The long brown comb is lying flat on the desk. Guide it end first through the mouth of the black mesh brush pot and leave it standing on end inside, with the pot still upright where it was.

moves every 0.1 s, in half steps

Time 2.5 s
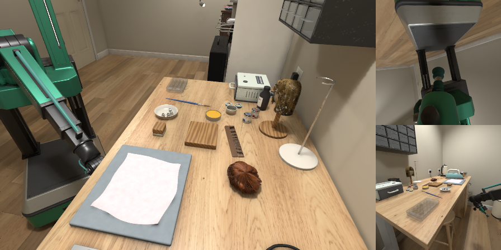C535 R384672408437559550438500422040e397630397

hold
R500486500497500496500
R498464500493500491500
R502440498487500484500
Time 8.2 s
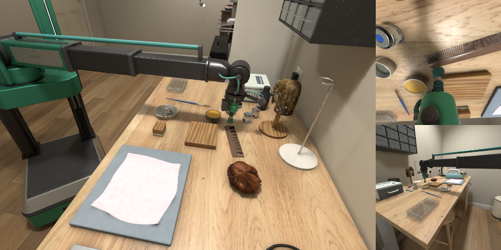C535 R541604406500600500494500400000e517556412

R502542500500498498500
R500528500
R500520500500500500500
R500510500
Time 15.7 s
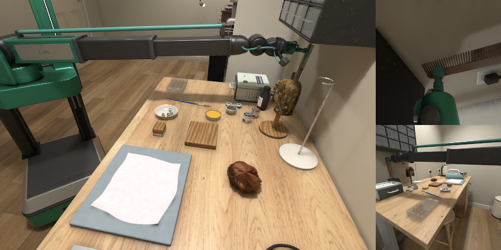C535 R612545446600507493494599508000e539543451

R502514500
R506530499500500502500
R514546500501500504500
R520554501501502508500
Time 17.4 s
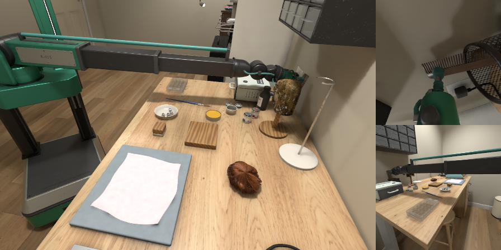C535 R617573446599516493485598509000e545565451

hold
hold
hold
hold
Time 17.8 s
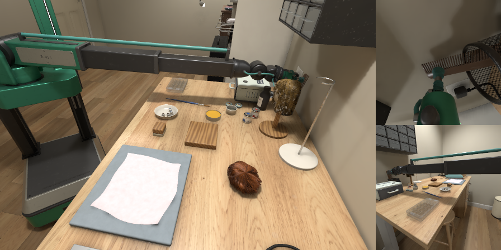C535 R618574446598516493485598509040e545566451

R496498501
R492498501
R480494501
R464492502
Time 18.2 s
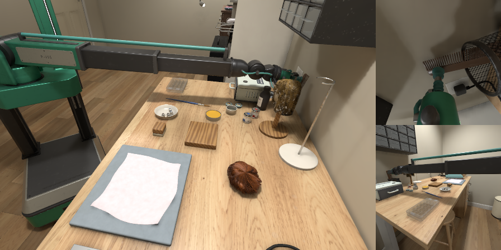C535 R614573446599516493485598509040e543565451

R446484503500500502500
R430476505501500508500
R430470505501500516500
R438466504502500524500
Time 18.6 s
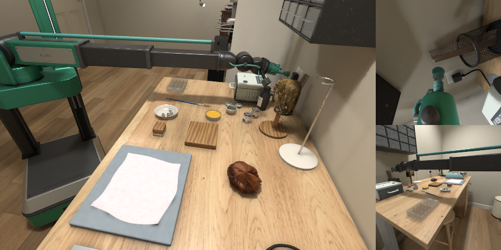C535 R600568447597524493477597509040e530558452

R452466504503500532500
R460462502503500534500
R468460501502500528500
R476462500501500518500
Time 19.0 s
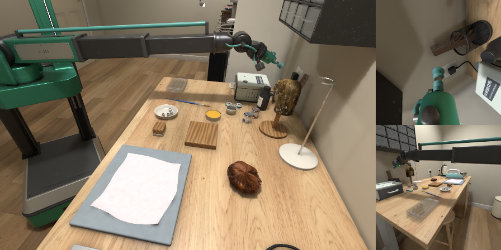C535 R592559447589545494456589511040e524542452

R484472501500500510500
hold
hold
hold
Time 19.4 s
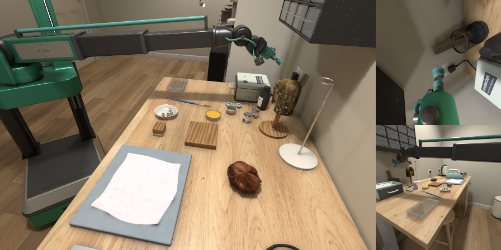C535 R590557447588547493453588511040e523537452

hold
hold
hold
hold
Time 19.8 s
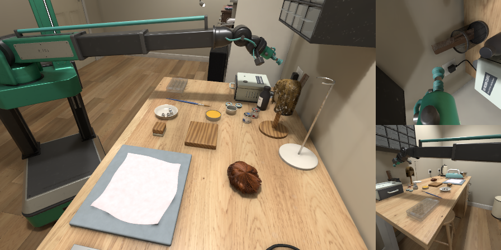C535 R590557447588547493454588511040e523537452

hold
hold
hold
hold
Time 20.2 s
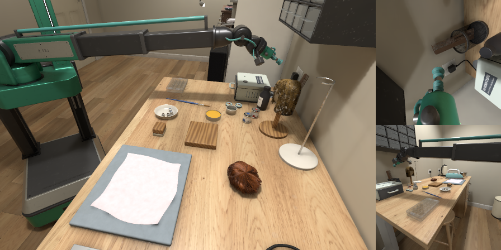C535 R590557447588547493454588511040e523537452

done
